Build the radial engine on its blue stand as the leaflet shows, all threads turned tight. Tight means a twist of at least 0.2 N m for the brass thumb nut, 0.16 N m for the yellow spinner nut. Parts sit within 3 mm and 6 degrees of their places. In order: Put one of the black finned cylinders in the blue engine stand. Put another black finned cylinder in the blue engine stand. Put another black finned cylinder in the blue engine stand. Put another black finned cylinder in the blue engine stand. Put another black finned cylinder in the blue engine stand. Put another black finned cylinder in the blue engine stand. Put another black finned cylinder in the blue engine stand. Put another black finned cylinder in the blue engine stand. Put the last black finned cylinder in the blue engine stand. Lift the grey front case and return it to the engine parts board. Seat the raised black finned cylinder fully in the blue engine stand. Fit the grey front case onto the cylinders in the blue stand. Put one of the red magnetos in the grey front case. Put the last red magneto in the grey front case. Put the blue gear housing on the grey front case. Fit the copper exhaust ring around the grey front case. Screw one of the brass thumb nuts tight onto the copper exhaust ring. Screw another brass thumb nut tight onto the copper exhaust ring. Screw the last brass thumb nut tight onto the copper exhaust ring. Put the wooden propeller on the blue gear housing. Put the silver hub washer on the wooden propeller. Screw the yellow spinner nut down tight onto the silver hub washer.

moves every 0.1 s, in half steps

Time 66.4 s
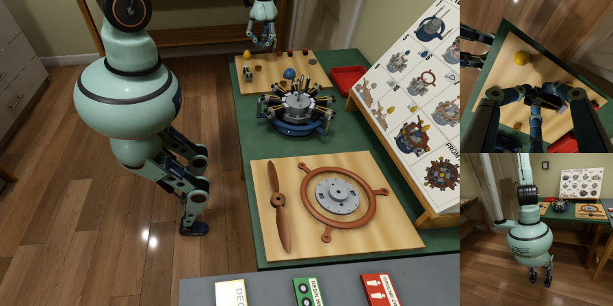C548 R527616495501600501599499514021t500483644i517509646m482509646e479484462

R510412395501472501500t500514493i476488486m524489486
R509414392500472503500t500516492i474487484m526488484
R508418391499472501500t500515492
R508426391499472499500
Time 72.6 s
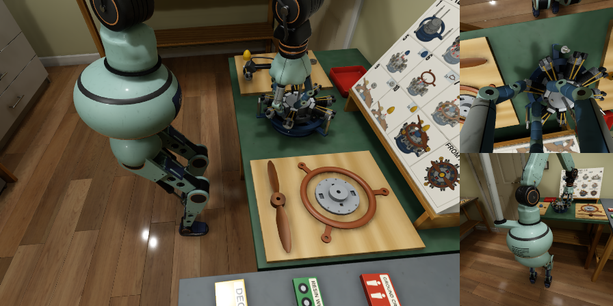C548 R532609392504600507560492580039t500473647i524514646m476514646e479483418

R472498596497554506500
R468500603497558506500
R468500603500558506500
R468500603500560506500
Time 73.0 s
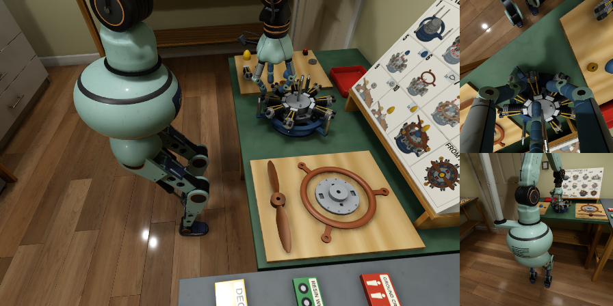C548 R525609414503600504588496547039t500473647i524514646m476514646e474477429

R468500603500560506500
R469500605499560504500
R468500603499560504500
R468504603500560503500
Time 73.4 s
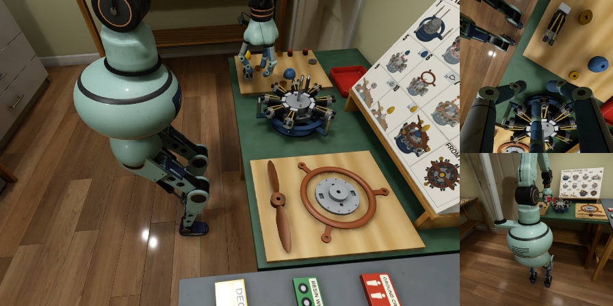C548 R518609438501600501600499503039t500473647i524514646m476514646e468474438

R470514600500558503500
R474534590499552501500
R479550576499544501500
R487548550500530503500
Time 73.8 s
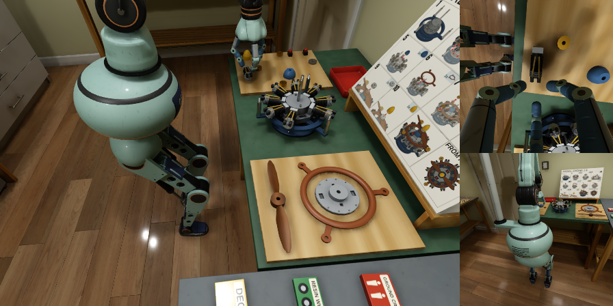C548 R513616456500600499595499468039t500473647i524514646m476514646e472476446

R493534523501514501500
R496518507
R499506501
hold
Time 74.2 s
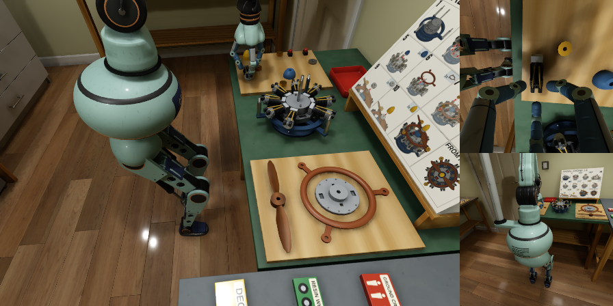C548 R513620458500600500594500465039t500473647i524514646m476514646e476478448

hold
R501508499500502500500
R500518500500504500500
R500532500
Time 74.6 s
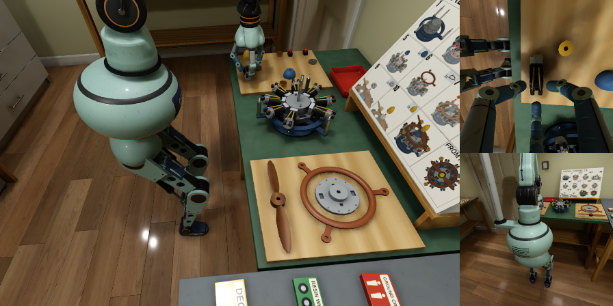C548 R513623458500600500593500463039t500473647i524514646m476514646e477480448

R500538500t500506500i496497500m504498500
R500532503
R499522504t500506500m504498500
R500510503t500501500i496498500m504497500
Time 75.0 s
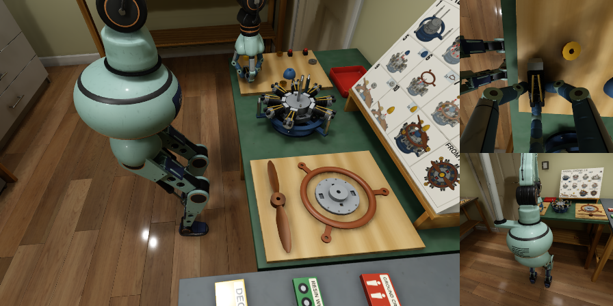C548 R513629458500600500593500463030t500478647i521512647m480512646e483484450

R499504501i500500499m504497500
Ri501500500m504497500
Rt500510496i491495496m508496496
Rt500515494i484490492m513493492
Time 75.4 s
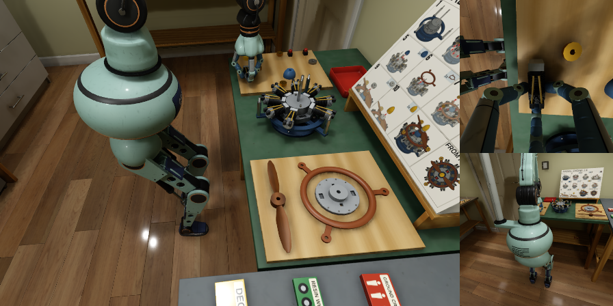C548 R512629459500600500593500463023t500480646i519511646m485509645e484484450

Rt500512495i486492493m510494493
R500498500t500513494i483489491m512492492
R500490500t500514494i483488491m513492493
R503476497
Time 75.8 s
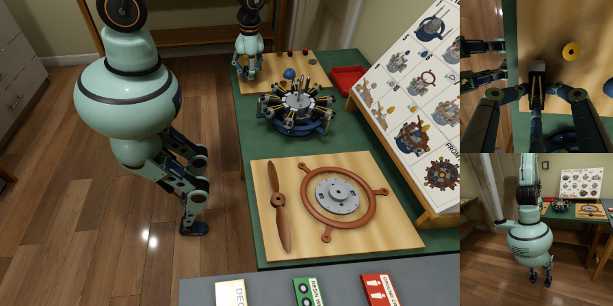C548 R513628459500600500593500463021t500481646i517511645m486508644e483483450

R508454486
R516436471
R527424446501498501500
R538418426501496501500t500516492i481487489m516491491
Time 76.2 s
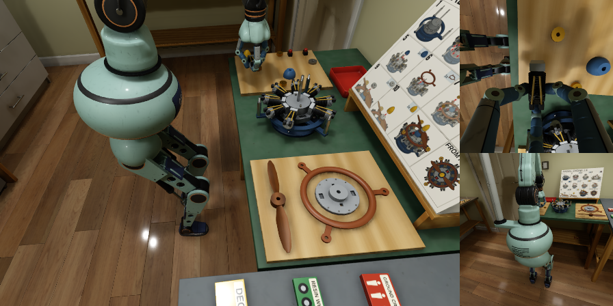C548 R517613450500600501593500464021t500481646i517511646m486508644e473477445

R546416414t500518491i479485487m518490489
R548418409500496500500t500520489i476484484m520489487
R551418406500496500500
R550424407499496501500
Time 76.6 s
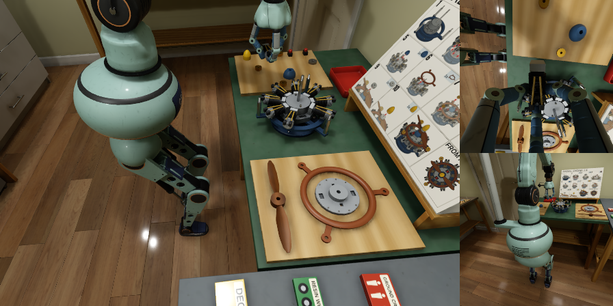C548 R527595430500600502594500467021t500482646i517511645m486508644e464472438

R550440407499496501500
R550460407500496500500
R550480407
R550494407499496499500
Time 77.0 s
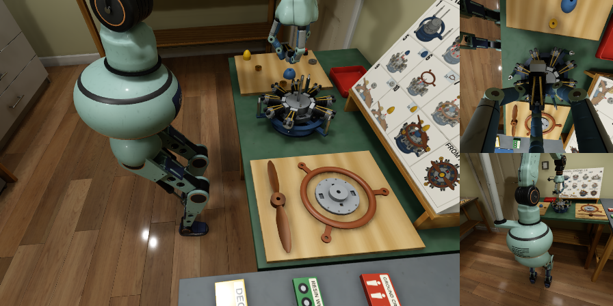C548 R538587409500600503595501469020t500482646i517511645m486508644e468474432

R551504406
R548512409500496500500t500519490i477483484m519489488
R546530412
R541548423499498499500
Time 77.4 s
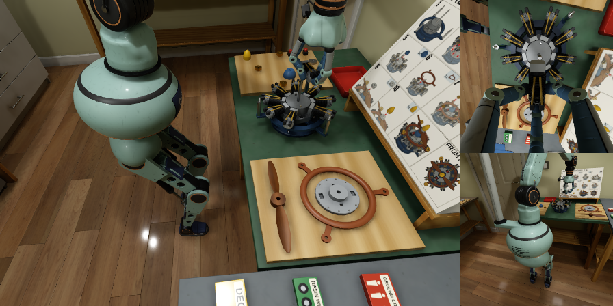C548 R548591390499600503596501472021t500482646i517511645m486508644e480482423

R529562445499498499500
R517570470
R508570488
R503566497
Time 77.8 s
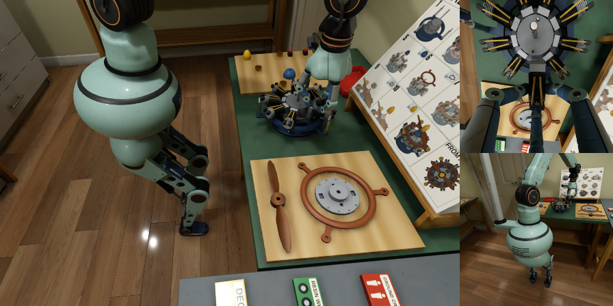C548 R551606383500600503596501472020t500482646i517511645m486508644e489491416

R500550500
R499530501
R499512501
hold
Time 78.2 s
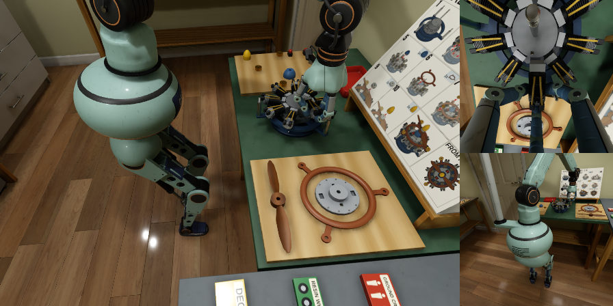C548 R551612384500600503596501472020t500482646i517511645m486508644e491494415

Ri477482484
hold
R500502500
R499512499501498499500
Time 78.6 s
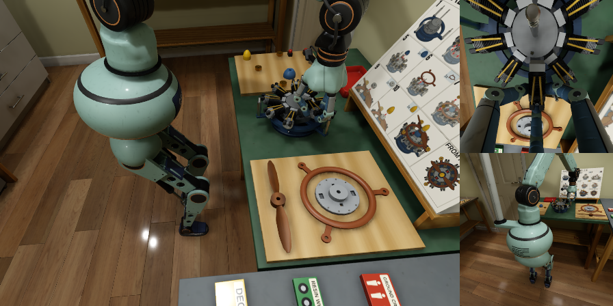C548 R551612384500600503596500473020t500481646i517511645m486508644e491494415

R497522497503496500500
R497526497
R500528500i477482483m519490489
R501526501
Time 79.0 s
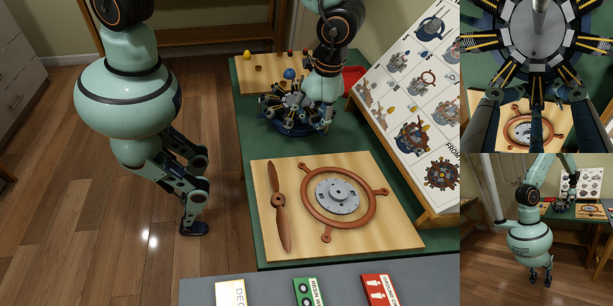C548 R551618383500600504597501474020t500481646i517511645m486508644e494497413

R500520500
R499514501
R499512501
R500508503
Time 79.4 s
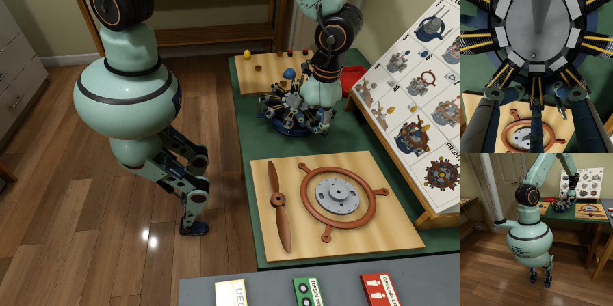C548 R550621384500600504597501474020t500481646i517511645m486508644e495498412

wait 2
Rt500515493i482486489m514492493
Rt500505498i493495497m505497498
Rt500499500i501500500m499500500
Rt500497500i502501500m498502500
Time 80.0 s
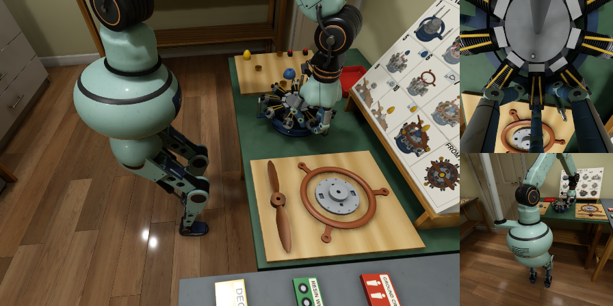C548 R550622384500600504597501474023t500480646i518511646m485509645e495499412

Rt500496500i504502500m496503500
Rt500494500i505503500m492504501
Rt500494500i506503500
Rt500497500i503501501
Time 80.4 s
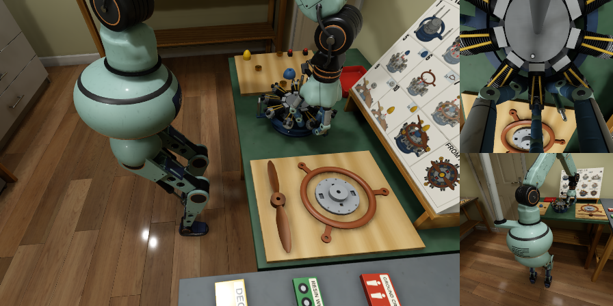C548 R550622384500600504597501474036t500474646i523514646m479512646e495499412

hold
R500498497m499501501
hold
R501498493
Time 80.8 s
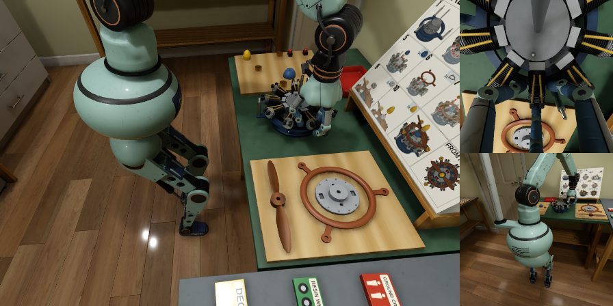C548 R550621383500600504597501474039t500473646i524514647m477514647e495498412

R502496491
hold
hold
hold
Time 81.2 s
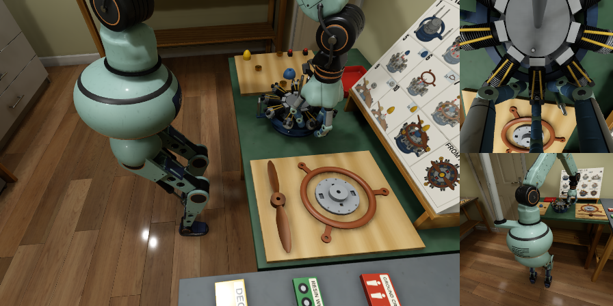C548 R551621382500600504597501474039t500473646i524514647m476514647e495499412

R500488500
R500472497
R502448489
R506428473500498500500t500494500i505503500m494503500
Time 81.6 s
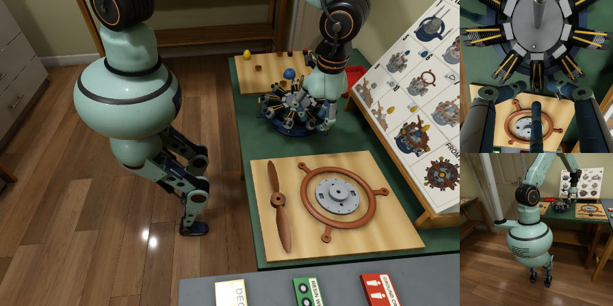C548 R551612380500600504597501474039t500473646i524514647m476514647e493496413

R510424442500496500500
R515432413497496500500
R518466397497494500500i502501500m498501500
R519504390497494500500
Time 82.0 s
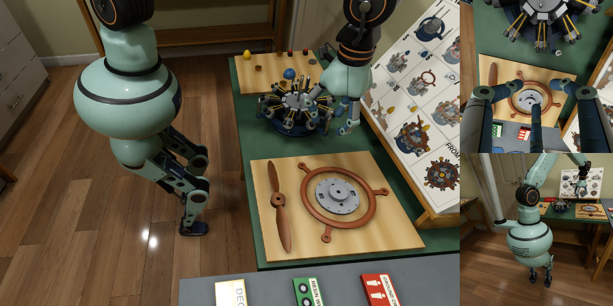C548 R554601361500600502598500478051t500467646i529517647m471517647e491497407

R519542390497494500500
R519566393497494500500
R517578407497494500500
R513574430496496499500
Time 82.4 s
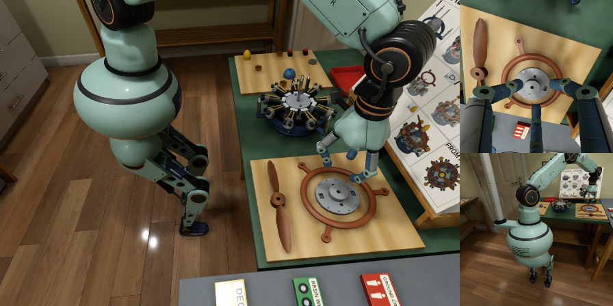C548 R558615340499600501598501482051t500467646i529517647m471517647e497515392

R507556460
R504536484
R503518497
hold
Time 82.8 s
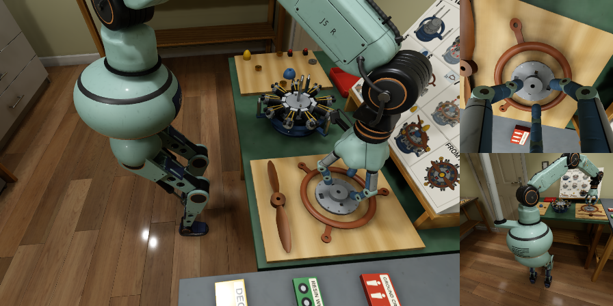C548 R558622336500600500598500483051t500467646i529517647m471517647e499523388

hold
hold
R494504497500492500500
R490508493500484500500
R491520492500486500500
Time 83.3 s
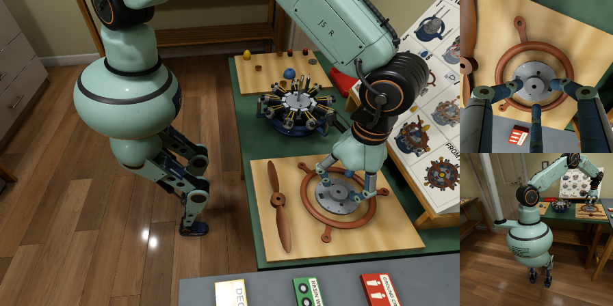C548 R557623335500600500599500488051t500467646i529517647m471517647e498523388

R496532496t500504501i495497500m505497500
R499530499
R500520500t500505500m505497500
R500510500t500506500i495497500m505497500
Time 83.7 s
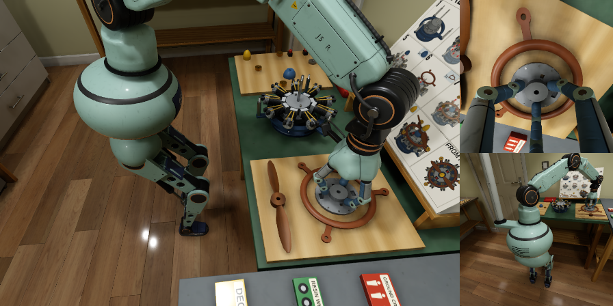C548 R557628335500600500600500491041t500471647i525514647m475514647e499526387

R500504500t500504499i496498499m504498499
Rt500510497i488493495m512493495
Rt500517493i479488489m521488489
Rt500521490i474485485m526485485
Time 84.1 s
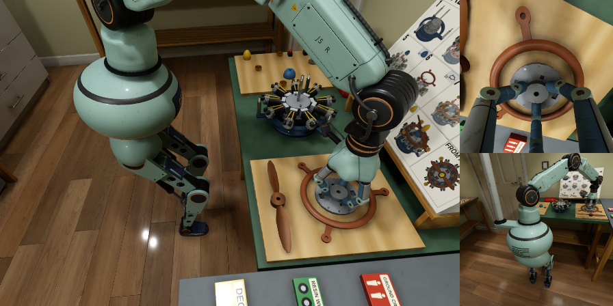C548 R557629335500600500600500491034t500475646i522513646m479512646e499526387

hold
R500498500t500519491i476486486m524486486
R500488500
R500476503t500519491i475486486
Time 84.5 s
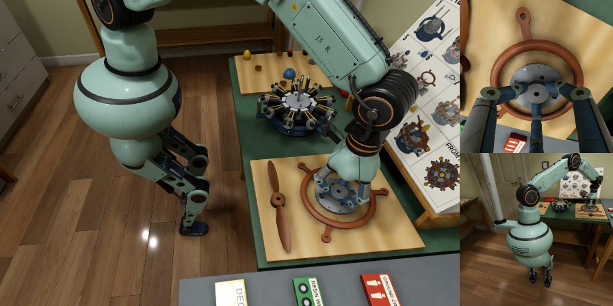C548 R557629335500600500600500491033t500476646i522512646m479512646e499525387

R496454516500498500500
R493434534
R490420561500496500500
R485418584500494500500
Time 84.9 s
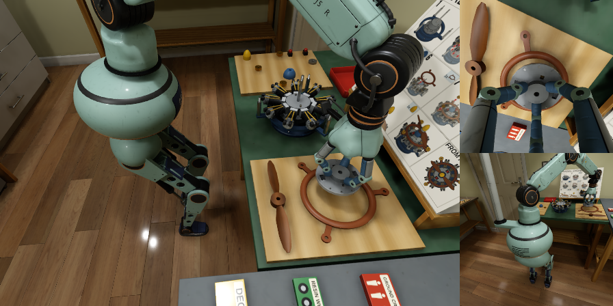C548 R556615342500600500600500493032t500476646i521513646m479512646e496513393

R482416597500494500500
R482416603501494501500
R480418604501494501500
R480424604501494501500
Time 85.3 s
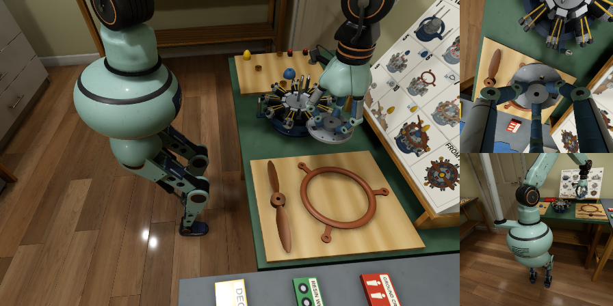C548 R552599361501600499600499497032t500476646i521513646m479512646e488493409

R480442604501494501500
R483462604501492501500
R483480604501492501500
R483494601501494501500
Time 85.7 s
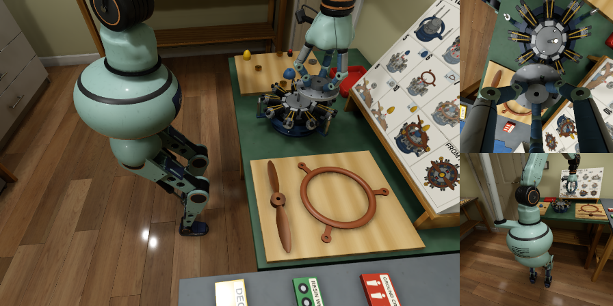C548 R548588387501600499600499503032t500476646i521513646m479512646e480482422

R483500593501494501500
R486502580
R491512557501498501500m525485485
R494520533501498501500
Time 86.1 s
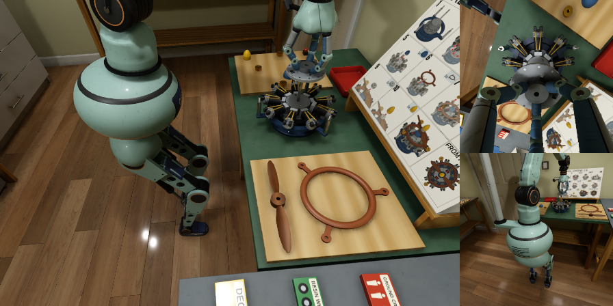C548 R545589404501600499600500506032t500476646i521513646m479512646e476479429

R496514513
R499504504
hold
hold
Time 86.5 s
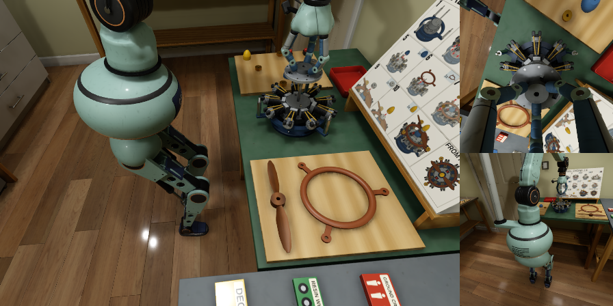C548 R545591406500600499600500507032t500476646i521513646m479512646e476479429

R501504499
R503510497500502500500
R501512499
R500512500
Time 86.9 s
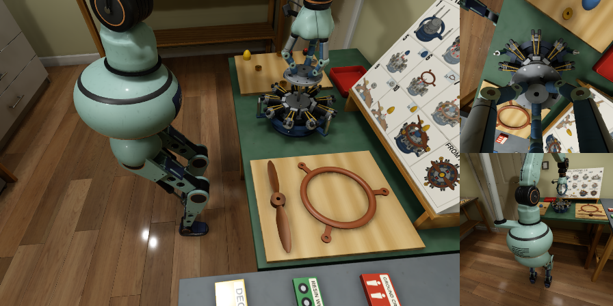C548 R545593406500600499600500506032t500476646i521513646m479512646e477480429

R500508500
hold
hold
R500508500
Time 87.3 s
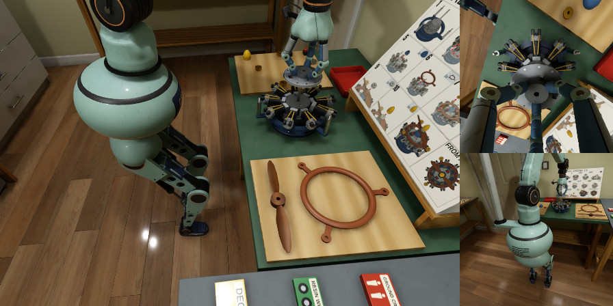C548 R545594406500600499600500506032t500476646i521513646m479512646e478480429

R500518500
R500534500
R500550500
R500558500
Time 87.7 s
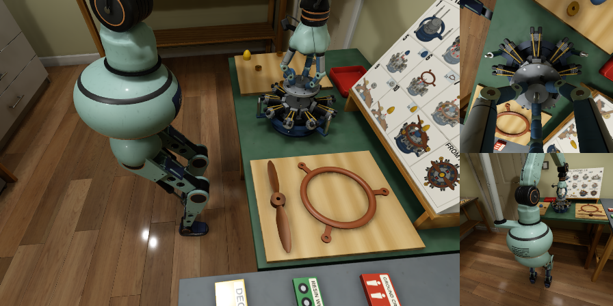C548 R545601406500600500600500506032t500476646i522512646m479512646e481483428

R501556499
R501546499
R500534500
R500522500
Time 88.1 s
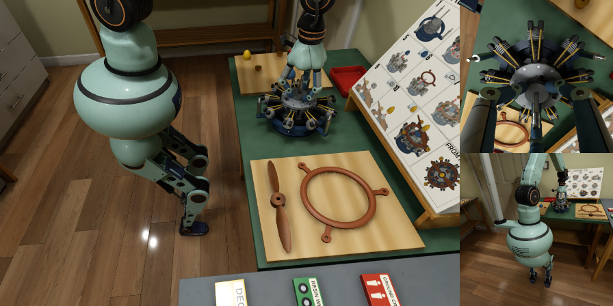C548 R545612406500600500600500506032t500475646i522512645m480511645e487487426

R500512500
Rm524486486
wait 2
R500506500
R500500500
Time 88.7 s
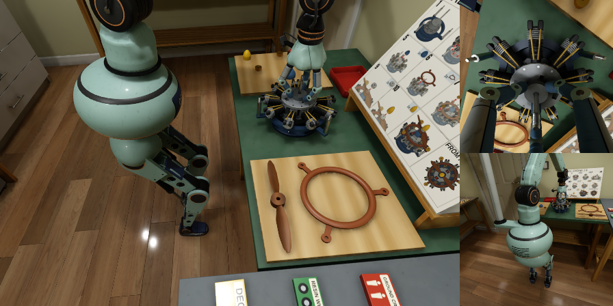C548 R545612406501600500600499506032t500475646i521512645m480511645e487487426

R500498500499502501500
R500496500500506500500
R500496500500516500500
R500498500500522500500
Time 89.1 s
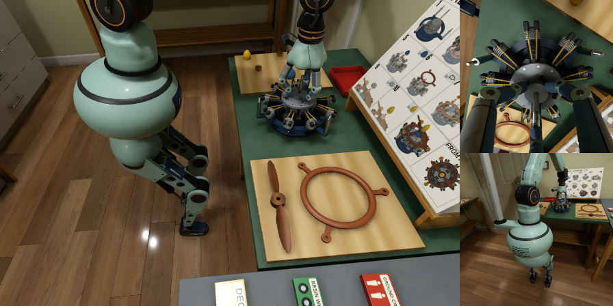C548 R545611406500600499600500498032t500475646i522512645m480511645e486486426

R500500500500518500500
hold
R500504500
R500510500500502500500
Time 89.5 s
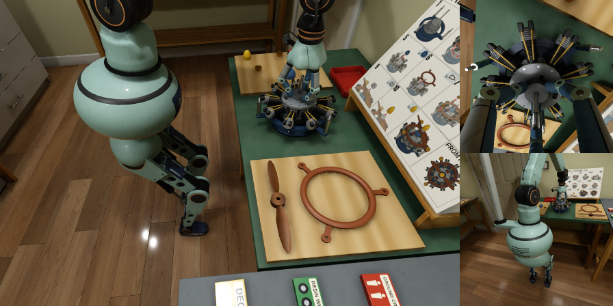C548 R545612406500600499600500492032t500475646i522512645m480511645e487487426

R500510500
R500510500t500521490i474488486m522486487
R500510500
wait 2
R500498500
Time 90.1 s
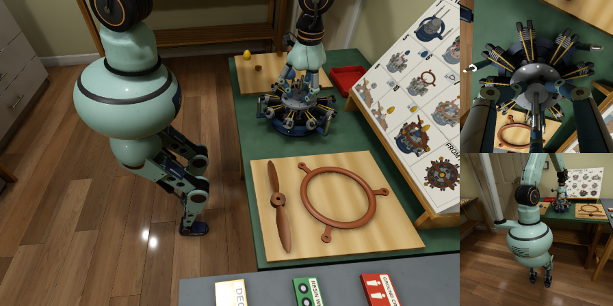C548 R545612406501600499600499491032t500475646i522511646m480511645e487487426

R500480500
R500452500
R500426500
R500414500
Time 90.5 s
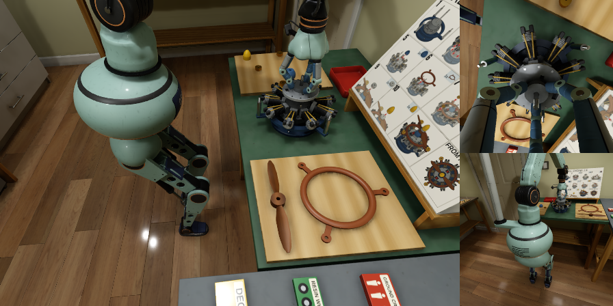C548 R545603406501600499600499491032t500476646i521512646m479511645e482483428

R500416500
R500428500
R501444496
R503468479501496501500
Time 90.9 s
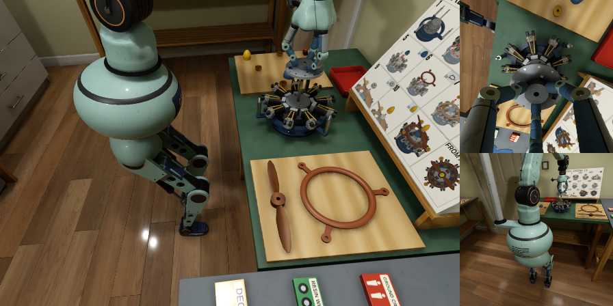C548 R545587405501600499600499491032t500476646i521513646m479511645e474478430

R508486456501494501500
R515496427500492500500
R518500403499490501500
R521502389499488501500
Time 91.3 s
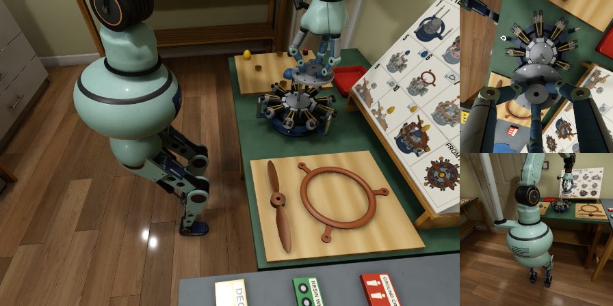C548 R548585391500600500600500497032t500476646i521513646m479511645e478481424

R519502385500488500500
R519500385500488500500
R519500387499488499500i476486486m524487487
R521506386499488499500
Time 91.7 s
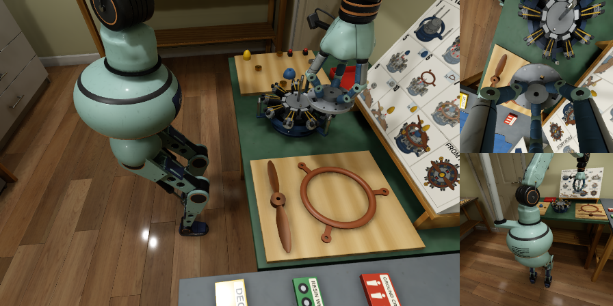C548 R552585365499600500600501506032t500476646i521513646m479511645e485490411

R521516386499488499500
R519542390499488499500
R518566397499490499500
R514584423497492500500
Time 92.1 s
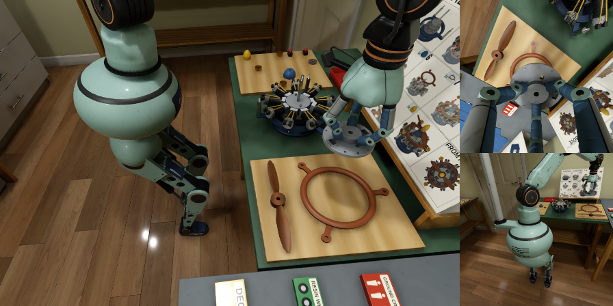C548 R555594341499600500599500515032t500476646i521512646m479512645e492506395

R508590453
R506592478499498499500
R503592494
R501588501
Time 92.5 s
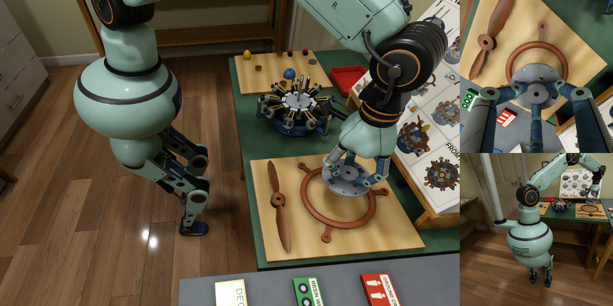C548 R557614335499600500598501518032t500476646i521512646m479512645e497519389

R500578503
R499562501
R500542500
R500524500
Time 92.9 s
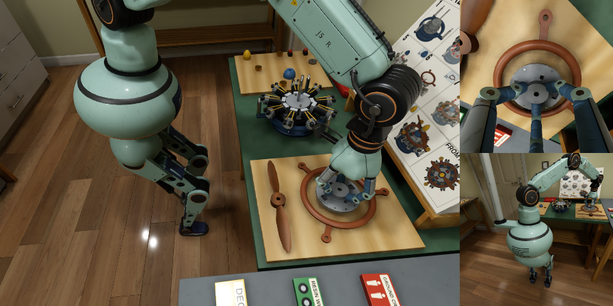C548 R557627335499600500598501517032t500476646i521512646m479512645e499525387

R500512500
R501506501
hold
hold
